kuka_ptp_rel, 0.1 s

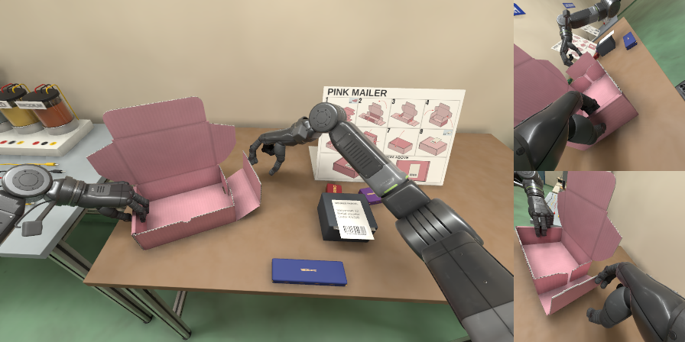R joints 63 20 -46 73 81 -70 -13, 560 -19 114, -16 29 -94, 59 80 14, 48, tips 15 16 124, 25 79 125, 6 78 125, -10 40 66, -21 39 59. L joints 20 58 -11 96 102 -76 -61, 423 320 50, 8 -18 -98, -31 93 -20, 3, tips 16 -43 123, 25 -62 125, 5 -61 124, -10 -44 57, -22 -41 51. Torso joints 308. Base. Head 0 42. Camera 88 0 543, 72 0 -69, 0 -100 0

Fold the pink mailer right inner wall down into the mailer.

R: PTP_REL {A1 0.00, A2 -0.21, A3 0.07, A4 0.07, A5 0.05, A6 0.01, A7 0.04}
R: GRIP(48.6)
L: GRIP(0.0)
